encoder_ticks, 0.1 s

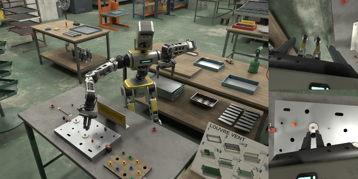R joints 68 65 -62 60 -116 72 36, 535 -596 95, 32 -28 -91, -66 -75 0, 16. L joints 124 18 -95 89 122 -97 71, 402 34 312, 0 0 -100, 0 -100 0, 110. Torso joints 405. Base. Camera 1734 -683 1051, -82 29 -50, 33 94 0
2827,2785,1343,2735,725,2871,2457,16,3454,2258,968,3057,3432,949,2852,110,405,0,0,2048

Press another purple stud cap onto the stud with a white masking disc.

2827,2784,1342,2730,727,2868,2450,0,3454,2258,968,3056,3432,949,2852,110,405,0,0,2048
